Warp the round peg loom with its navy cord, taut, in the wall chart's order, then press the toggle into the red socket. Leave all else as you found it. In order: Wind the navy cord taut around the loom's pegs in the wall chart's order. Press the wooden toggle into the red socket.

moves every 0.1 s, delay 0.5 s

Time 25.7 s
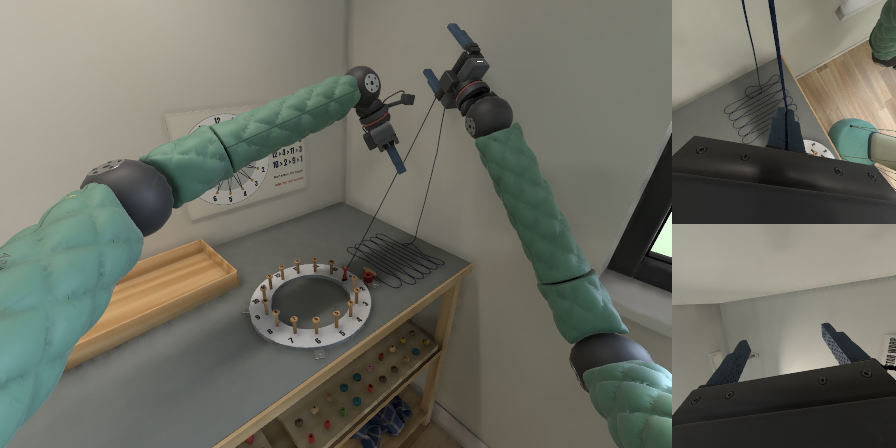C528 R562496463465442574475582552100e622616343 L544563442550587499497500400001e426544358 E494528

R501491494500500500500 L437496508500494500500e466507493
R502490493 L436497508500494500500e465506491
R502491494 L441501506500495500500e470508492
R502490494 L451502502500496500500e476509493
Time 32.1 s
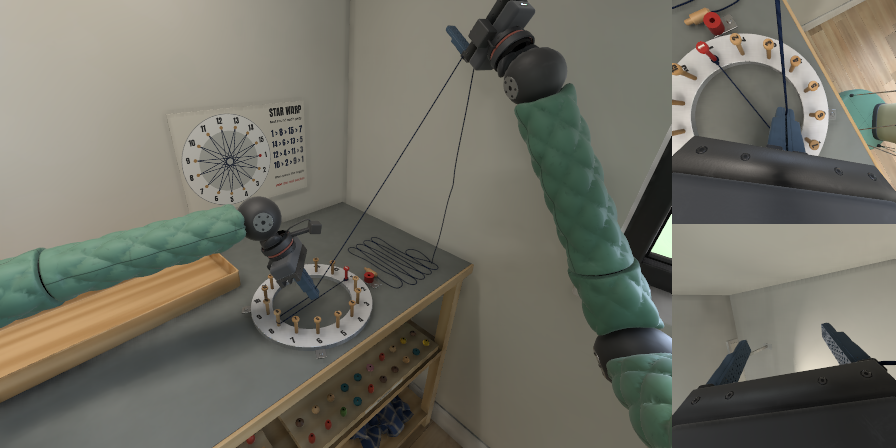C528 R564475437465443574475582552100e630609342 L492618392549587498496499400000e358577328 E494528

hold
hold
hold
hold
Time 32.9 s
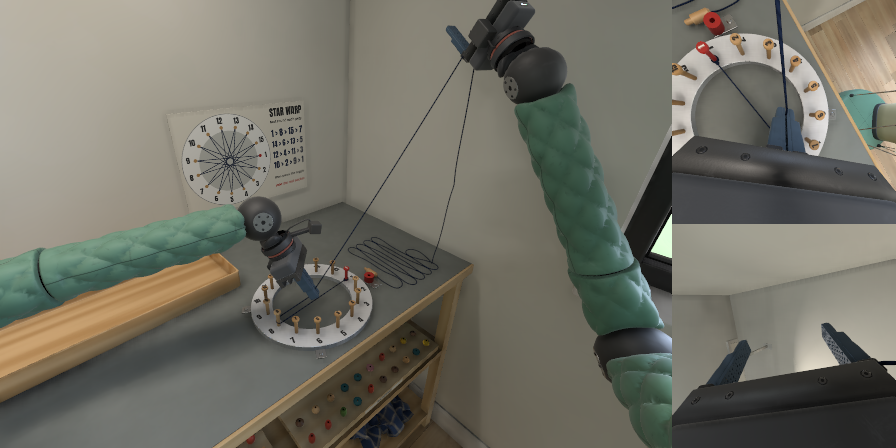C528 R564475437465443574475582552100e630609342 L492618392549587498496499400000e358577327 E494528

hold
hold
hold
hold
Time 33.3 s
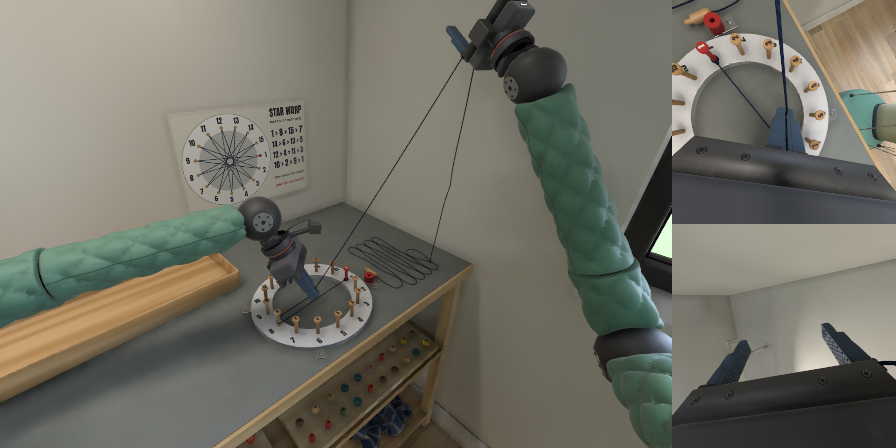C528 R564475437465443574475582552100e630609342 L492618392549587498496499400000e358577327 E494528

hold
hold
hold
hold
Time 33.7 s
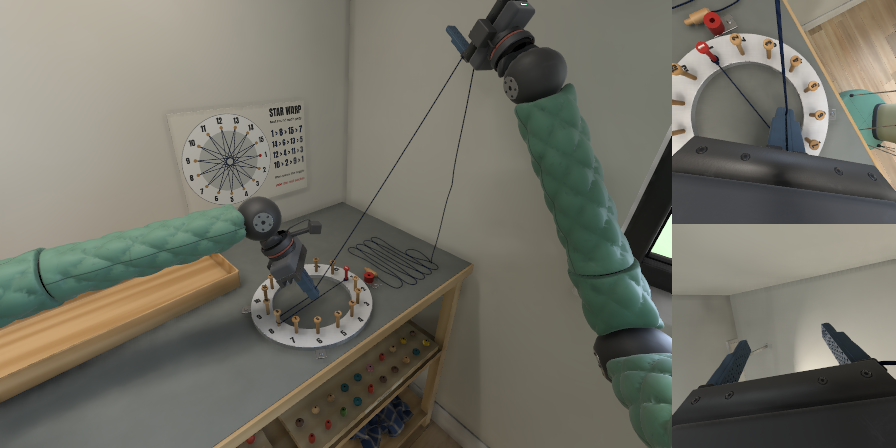C528 R564475437465443574475582552100e630609342 L492618392549587498496499400000e358577327 E494528

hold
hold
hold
R503495499 L498489498
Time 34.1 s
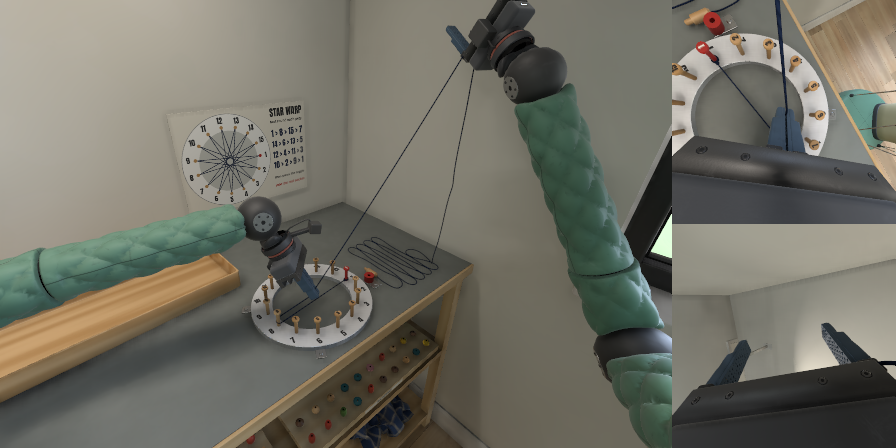C528 R564475437465443574475582552100e630609342 L492618392549587498496499400000e358577327 E494528

R504492500 L491483494
R505491500 L486482492
R504492500 L484485491
R503492500 L488490494500499499500
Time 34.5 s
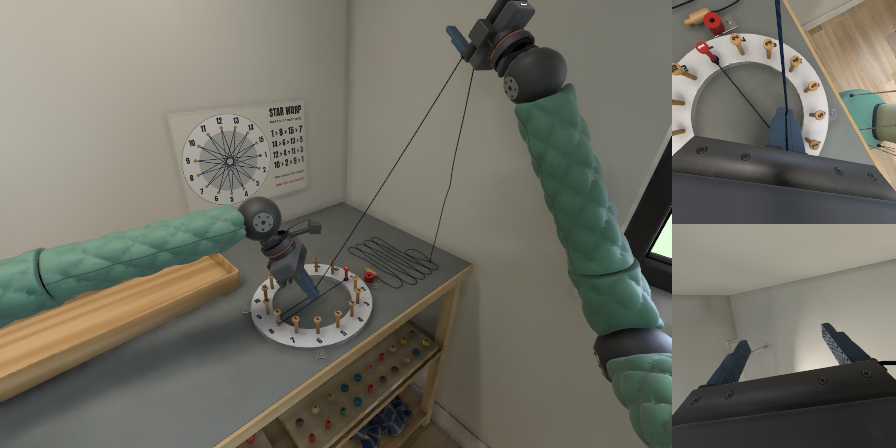C528 R564475437465443574475582552100e630609342 L492618392549587498496499400000e358577327 E494528

R501492500 L493495496500499499520
R501495499
hold
hold
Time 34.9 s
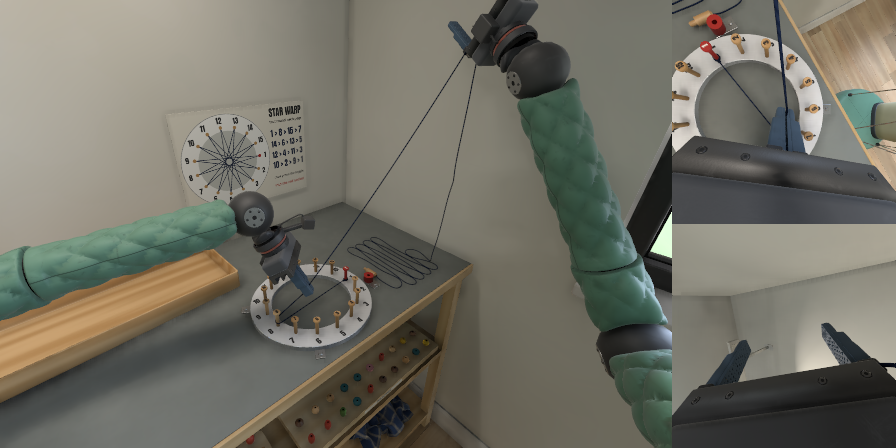C528 R566473437465443574475582552100e631607343 L487613390549587498496500400000e352575323 E494528

hold
hold
R499497499 L499496500500500500530
R500495499 L501485502
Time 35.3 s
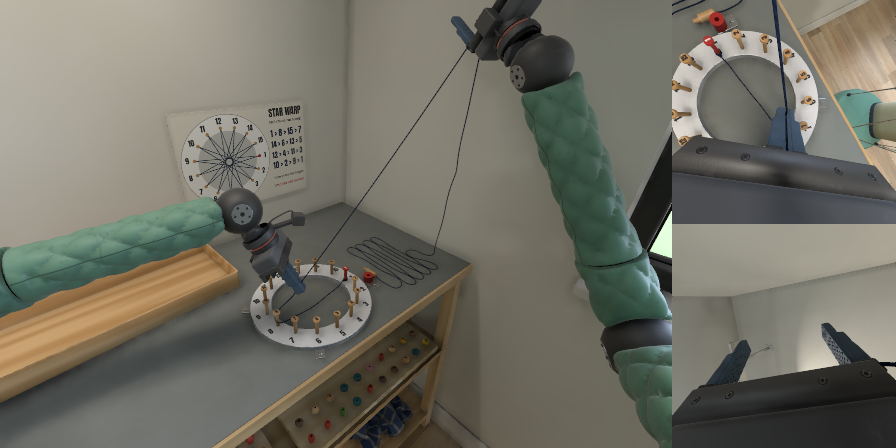C528 R567471438465443574475582552100e632605343 L485612389550586499497500400013e351575322 E494528

R502493500 L504471505
R503493500e497498503 L509456508e514480515
R503493500 L514447511500501500500e518475519
R502493499 L523445514
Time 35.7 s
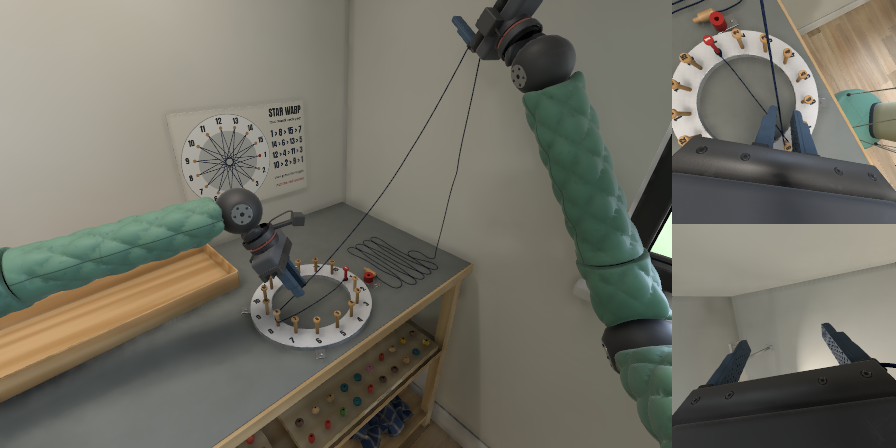C528 R567471438465443574475582552100e632605343 L485611389550587499497500400031e351575322 E494528

R502493499 L531444515500502500500
R502493500 L537444516
R502492499 L537445516500502500500
R502492499 L536444516e545471527
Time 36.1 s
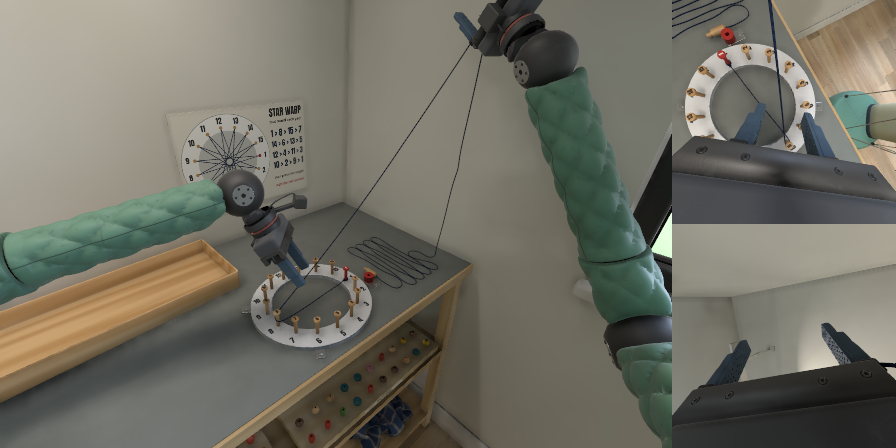C528 R568469438465443574475582552100e633603344 L487597392550586499497500400050e355567327 E494528

R501493499 L535446515501502500500e544470523
R500493499 L536444516e548470522
R501494499 L537445516500501500500e551471520
R501494499 L536446516500502500500e553471518
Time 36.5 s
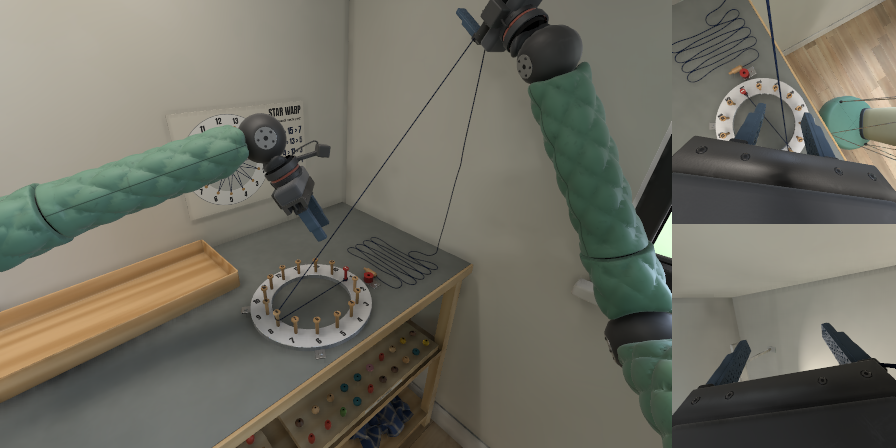C528 R569467439465443574475582552100e633601344 L501574399550587497495500400050e371555339 E494528

R500494499 L536447515e552472514
R500494499 L535456514501501499500e551476512
R500494499 L536465512
R500494499 L538475511
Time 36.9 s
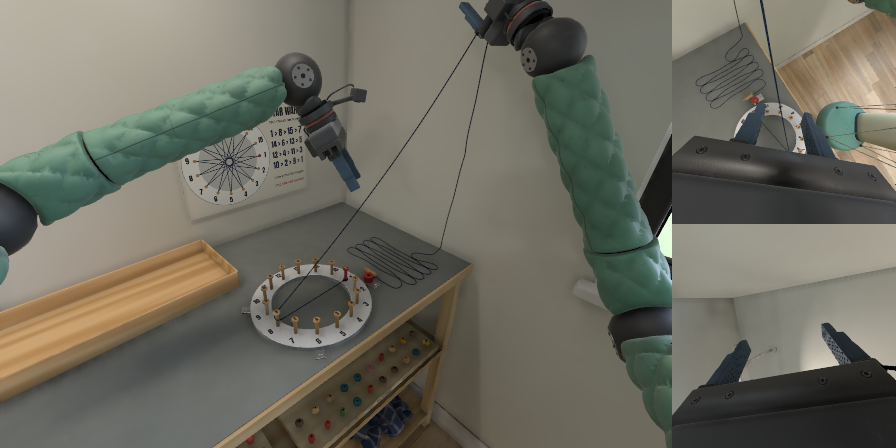C528 R570464439465443574475582552100e634599344 L517550407550587496492500400050e390540348 E494528

R500495499 L540480510
R501495499 L532483509
R500495499 L522483506501500500490
R499495498 L510489502
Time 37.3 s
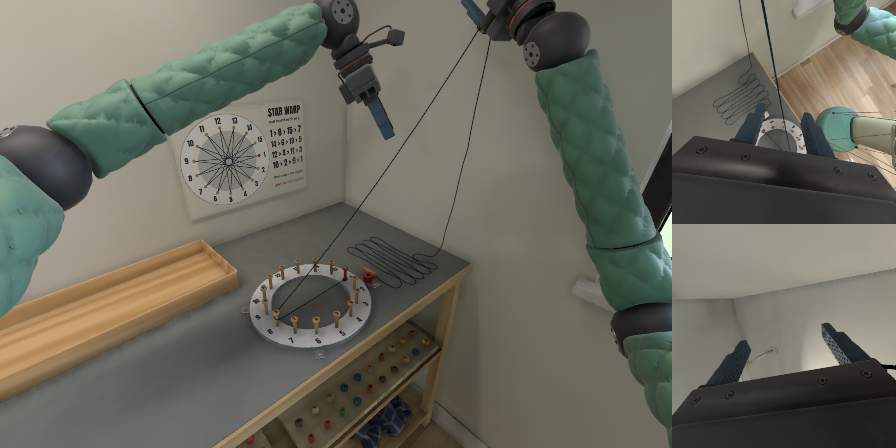C528 R571463440465443574475582552100e634597344 L533530414550587494489500401050e410528352 E494528

R499495498 L501495499500500500460
R499495499 L498498499500500500460
R500495499 L499498499500500500479
R501495499
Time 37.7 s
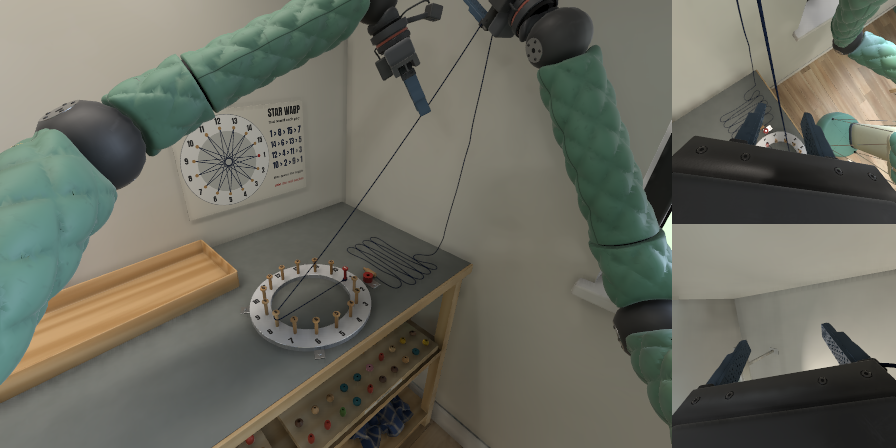C528 R572462440465443574475582552100e634596344 L548522419550587494489500401050e427522354 E494528

R501496499
hold
hold
hold
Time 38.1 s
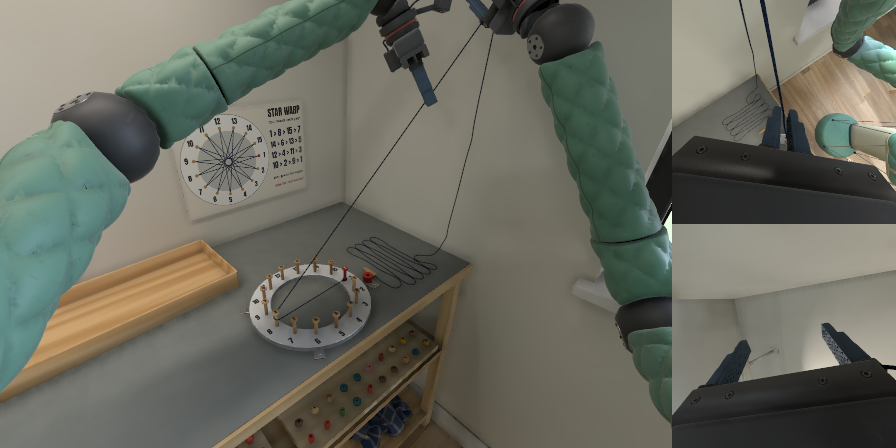C528 R572461440465443574475582552100e635595344 L550520420549587494489500401000e428521354 E494528

hold
hold
R497498498
R496497497
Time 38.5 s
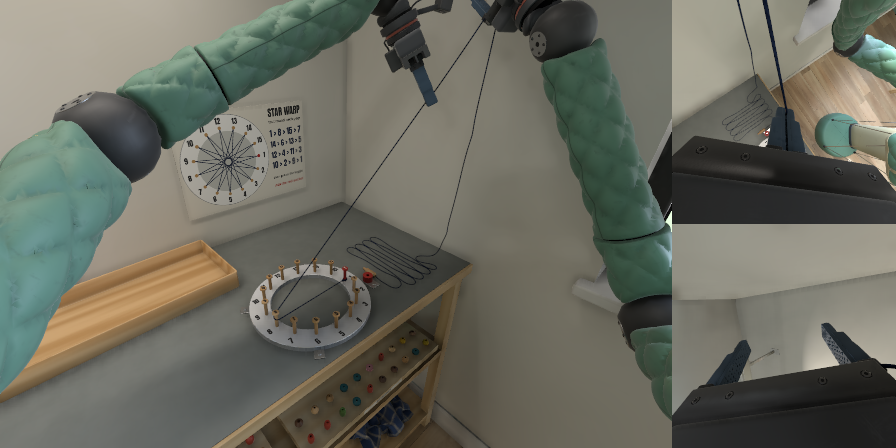C528 R573460440465443574475582552100e635594344 L550520420549587494489500401000e428521354 E494528

R496497498
hold
hold
hold
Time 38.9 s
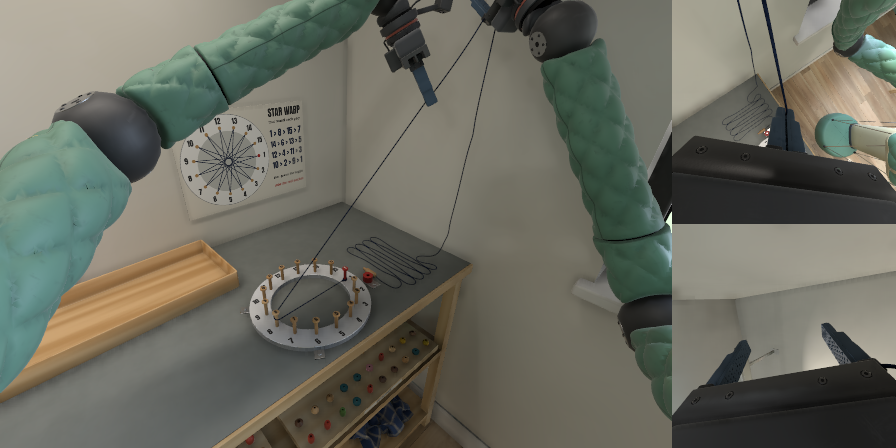C528 R573460440465443574475582552100e635594344 L550520420549587494489500401000e428521354 E494528

hold
hold
hold
hold
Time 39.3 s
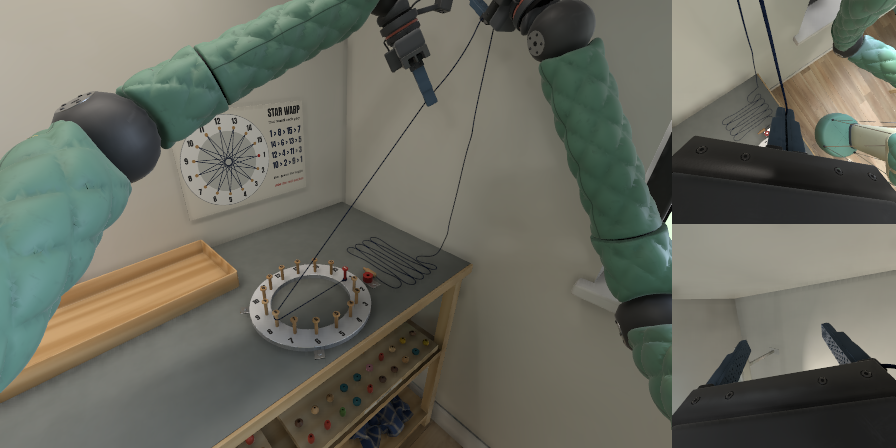C528 R572460440465443574475582552100e635594345 L550520420549587494489500401000e428521354 E494528

hold
hold
hold
L486493507501498499500
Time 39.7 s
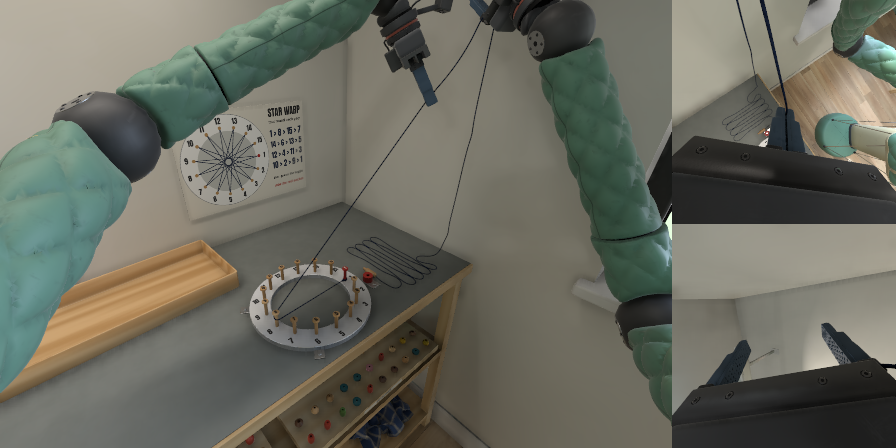C528 R572460440465443574475582552100e635594345 L550520420549587494489500401000e428521354 E494528

L471489517501496499500e492498498
R497497498 L457489526500494499500
L449492532500493500500
L445494536500493500500
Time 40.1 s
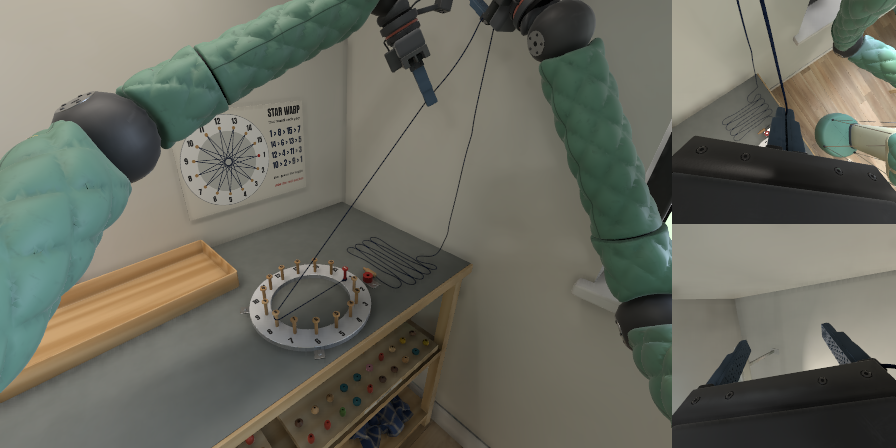C528 R572460440465443574475582552100e635594345 L550520420549587494489500401000e428521354 E494528

R500498499 L445493537500493500500
R500497498 L448495534500493500500e496498499
L450497530501493500500
L460500522501494500500
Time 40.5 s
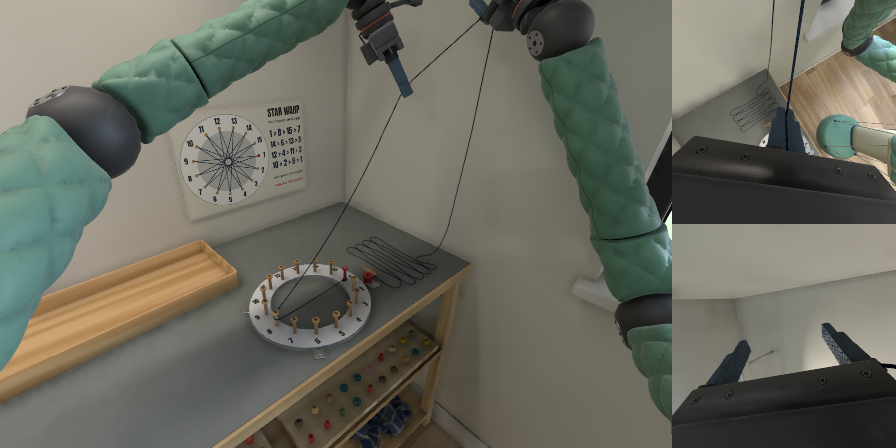C528 R572459440465443574475582552100e634594345 L534517430550586499497500400000e421520353 E494528

R498497498 L472507514500496500500
R499497499 L487521507
L495536502
R499498498 L498550500e492530505
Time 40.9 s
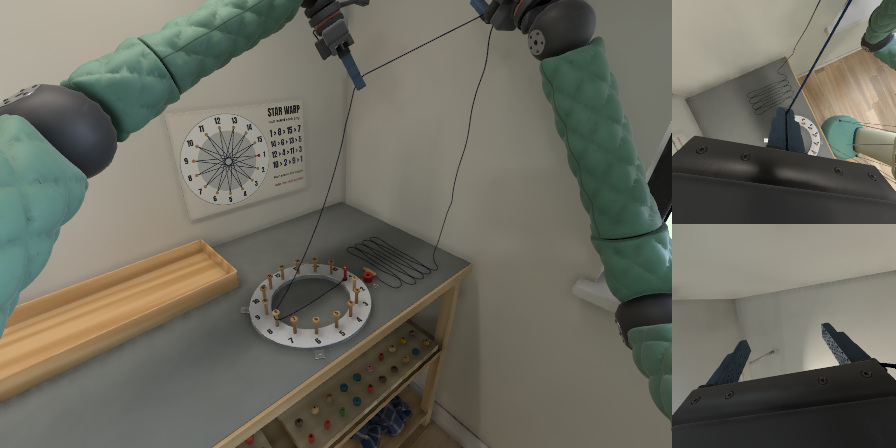C528 R572459440465443574475582552100e635594345 L512515446550586504507500400000e414519351 E494528

R498497498 L498560499
L498564498
R498497498 L499565498e493540504
R499497498 L500567498
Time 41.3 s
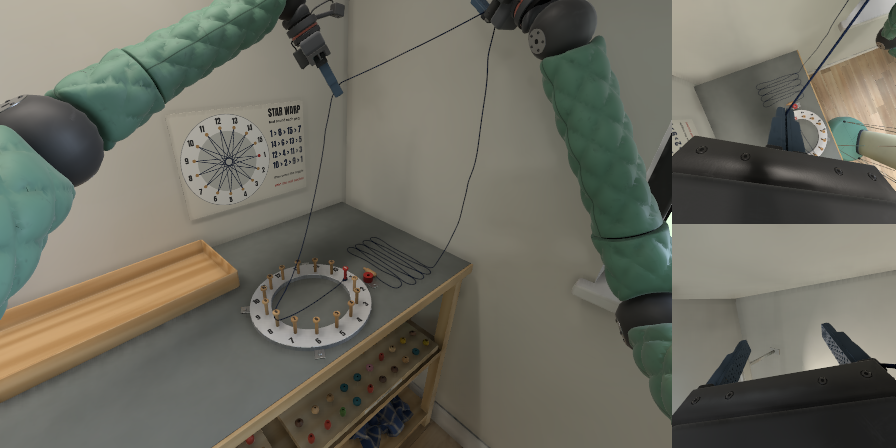C528 R572459440465443574475582552100e635594345 L505524450550586505511500401000e409525351 E494528

L499566499
L499565499e501539503
R498498498 L500563499e501535502
R497499498 L505556496
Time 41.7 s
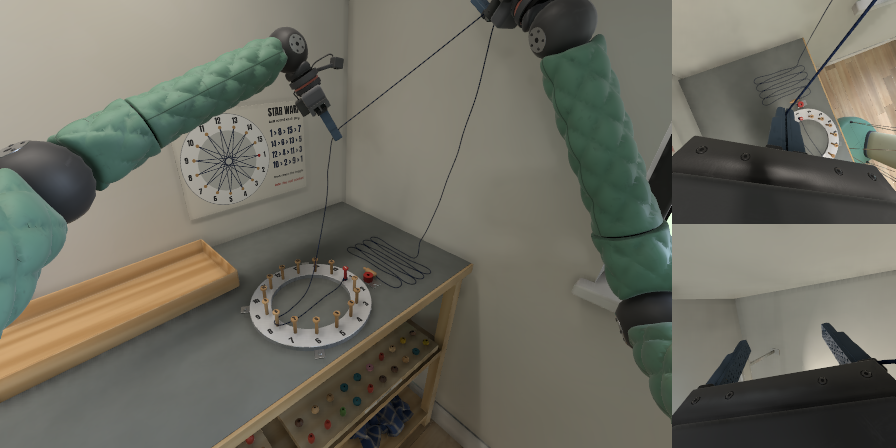C528 R572458440465443574475582552100e635593345 L505552450550586505511500401000e401540352 E494528

R496501498 L512551491501501500500
R494507499 L518553488501502500500
R493510499 L521552488500503500500e517529504
R492513500 L518545485500503500500e513525502
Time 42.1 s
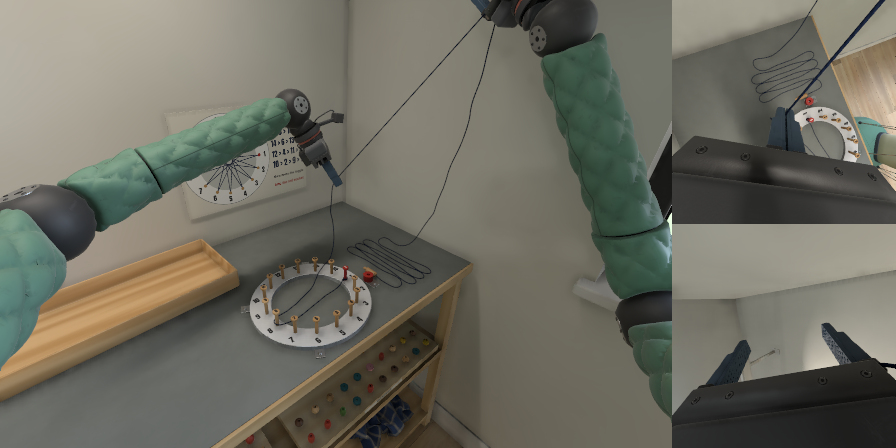C528 R572458440465443574475582552100e635593345 L505581450550586505511500401000e396554351 E494528

R491514499 L511537481500503500500
R489513497 L502524477500502500500
R490510496 L494514474500501500500
R491508496 L482502471500501500500
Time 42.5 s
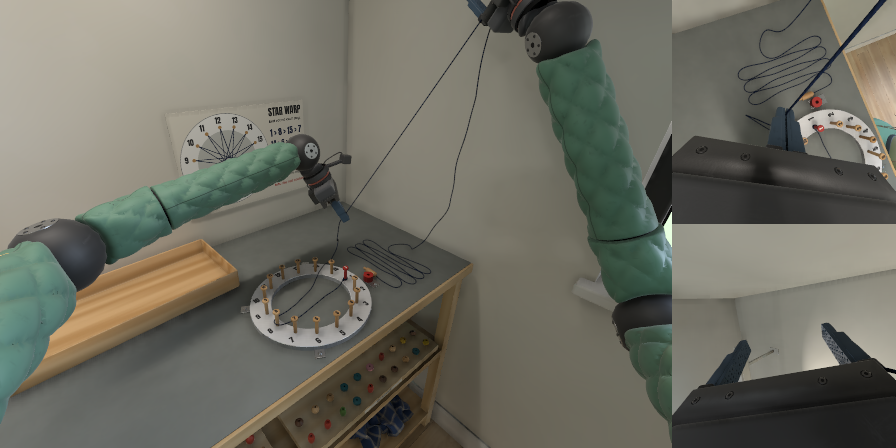C528 R570462440465443574475582552100e634596345 L512605447550586504508500400000e398567352 E494528

R492508496 L474494466
R492507494 L470493461500502500500e464501483
R491508493 L470495456e463501481
R490509492 L476497450499503500500e467504481
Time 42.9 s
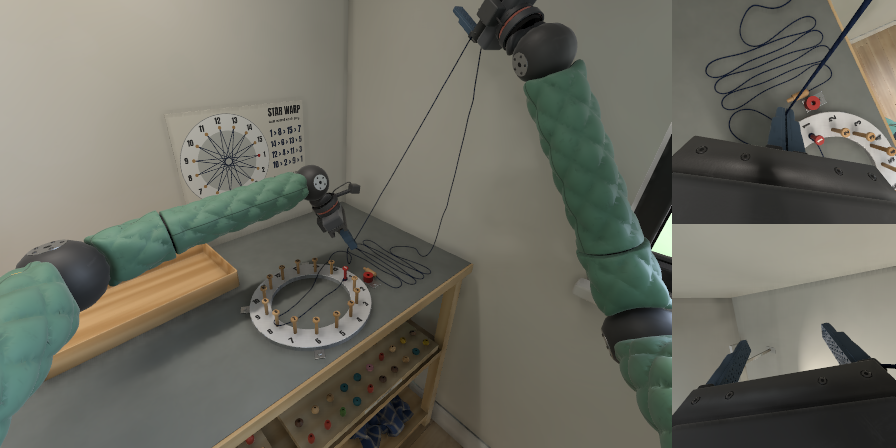C528 R567468440465443574475582552100e631602344 L514618437550586503505501400000e394575349 E494528

R490511491 L481499442499504500500e467506479
R489511488 L483499438499505500500e468505478
R488513487 L483499437499505500500e468506476
R487512485 L483498437500505500500e470504476
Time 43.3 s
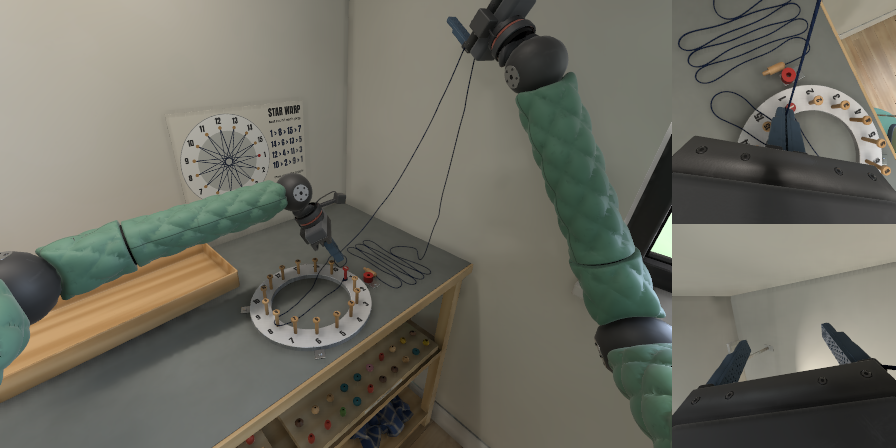C528 R564473438465443574475582552100e629607344 L503616421550586502503501400000e376575341 E494528

R487515485 L483499438500505500500e472504476
R487515485 L486500445499505500500e477505479
R487516486 L489504455499504500500e483505483
R487517487 L493513467
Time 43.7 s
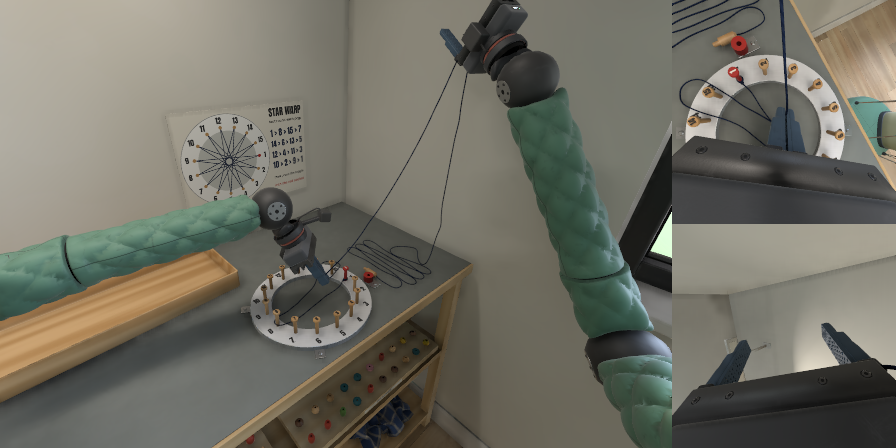C528 R560478434465443574475582552100e626613342 L495617396550587499497501400000e360575330 E494528

R487518488e484523493 L496522478499502500500
R487518490 L494525489499501500500
R487515492 L488523498
R488512494 L477514505500498500500
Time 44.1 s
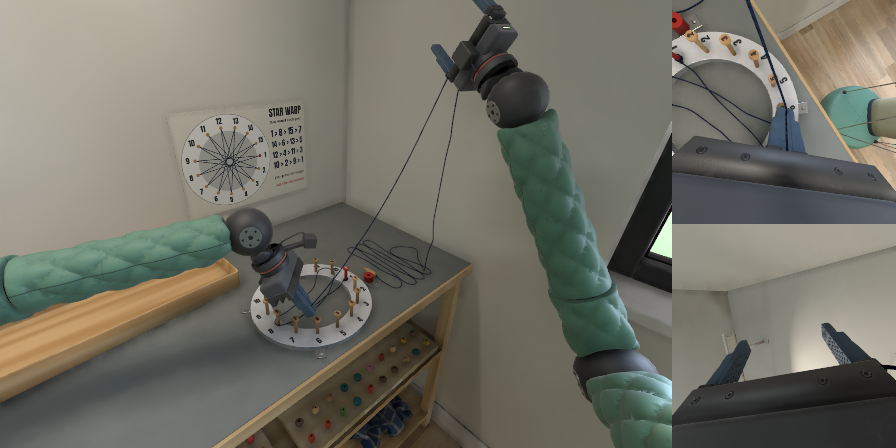C528 R555485428465443574475582552100e622622340 L490618373550587496491501400000e349576320 E494528

R488507495 L468504509500496500500
R491501498 L469495509500496500500
R495495501 L476489507
R501489504 L486478505500499500500
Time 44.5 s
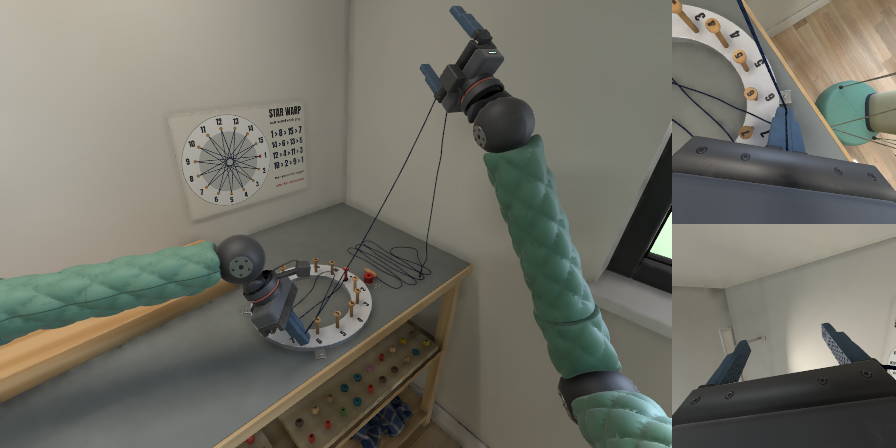C528 R549494425465443574475582551100e617631337 L487628368550587495489500401000e346581316 E494528

R506485506 L496469506e500486504
R511480507 L503471511500499500500
R514479508 L507482518500498500500
R516477510 L511490526500498500500
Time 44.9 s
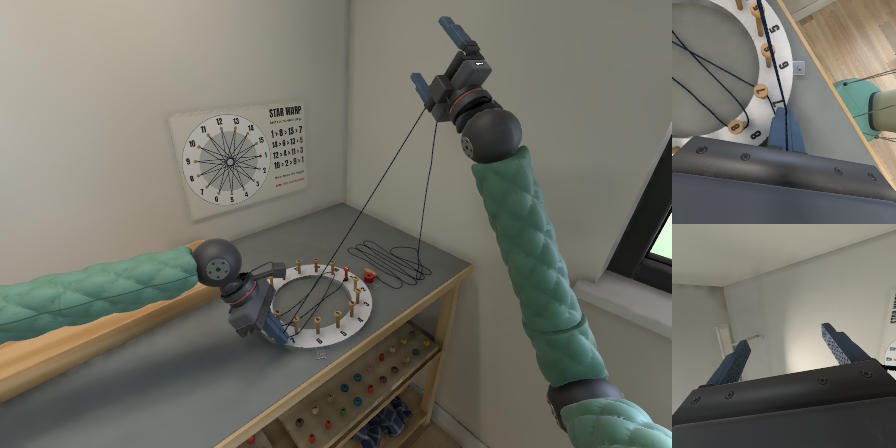C528 R546495424465443574475582552100e613633338 L474628372550586497494500400000e339580308 E494528

R517477511 L516495530
R519476510e512479506 L526498525
R519478508 L533500515
R518479505 L536501506501501500500
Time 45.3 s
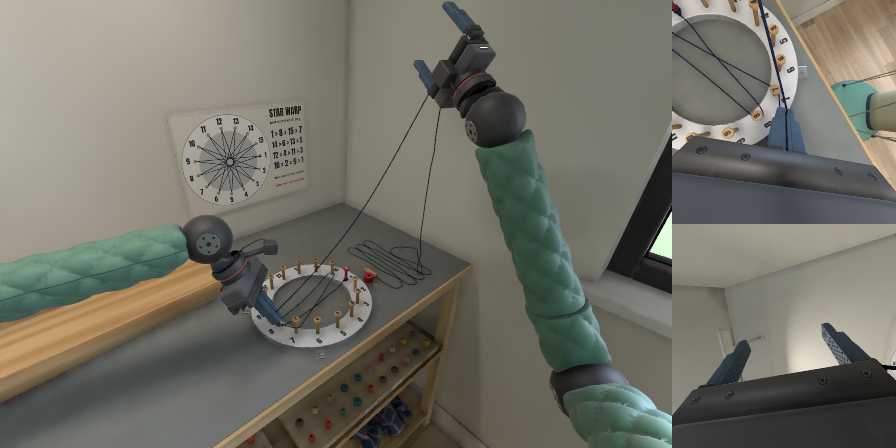C528 R549488428465443574475582552100e617625341 L474617377551586498496500400000e340575310 E494528

R516482504 L534503500501503500500e528504524
R511486502 L530503497
R507489501 L524503497500502500500
R502493500 L514501498
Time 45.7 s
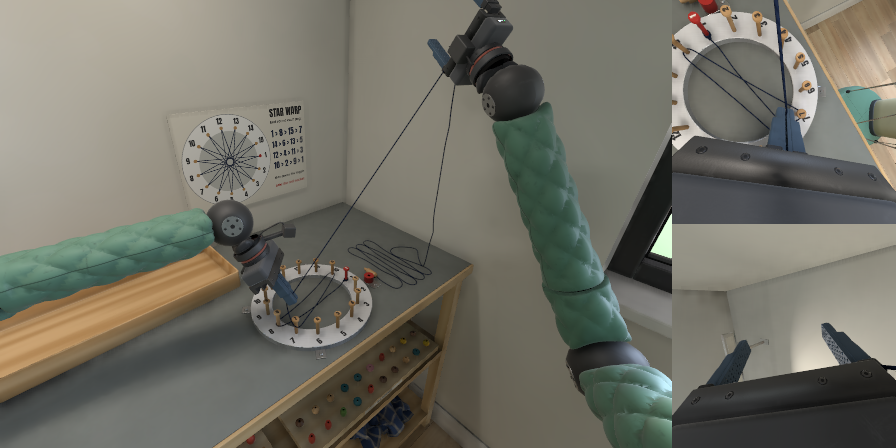C528 R557479433465443574475582552100e623616344 L484617387551586498497500400000e350576321 E494528

R500497499
hold
hold
hold
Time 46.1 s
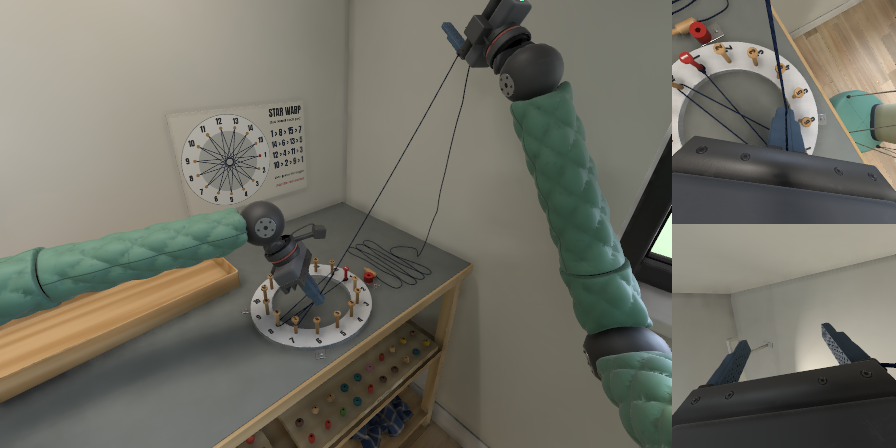C528 R562473435465443574475582552100e627609344 L497619387550587496493500400000e359576329 E494528

hold
R502499499
hold
R502499498
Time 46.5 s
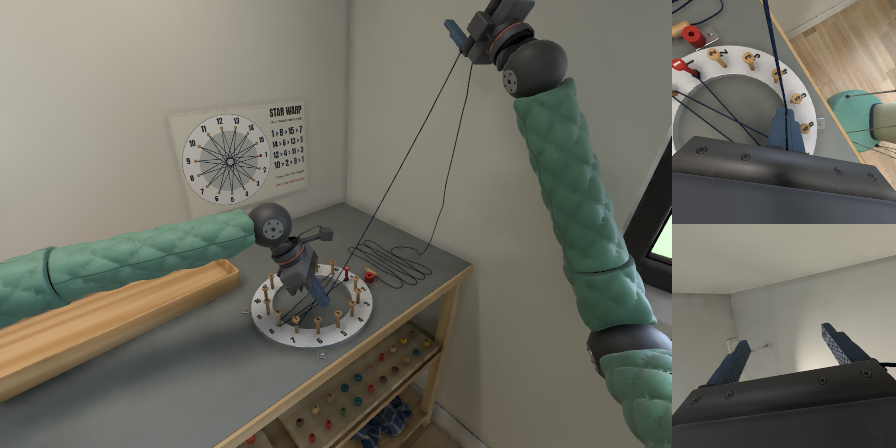C528 R562472435465443574475582552100e628609344 L498619387549587496493499400000e360576330 E494528

hold
hold
hold
hold
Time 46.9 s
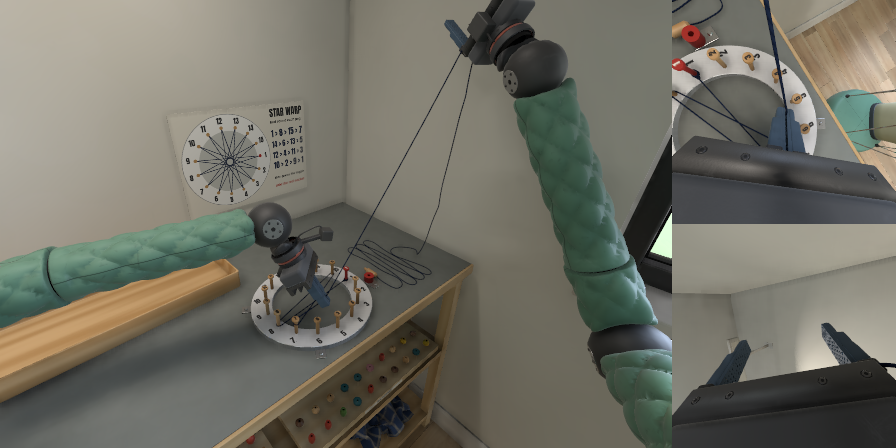C528 R563473435465443574475582552100e629609344 L498619387549587496493499400000e360576330 E494528

hold
hold
R502496500 L498492498
R504492501 L493488495
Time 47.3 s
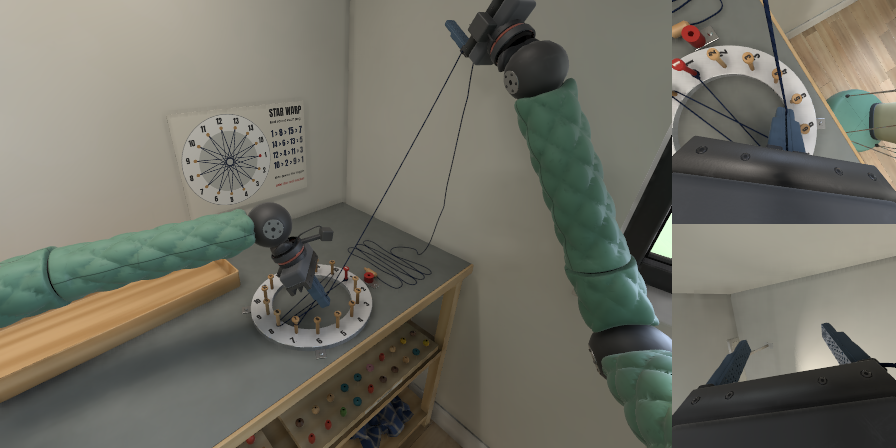C528 R563473435465443574475582552100e629609344 L498619387549587496493499400000e360576330 E494528

R505490500 L489487492
R504490500 L487490491501499499500
R503490501 L489493493
R501492501 L494496496500500500520
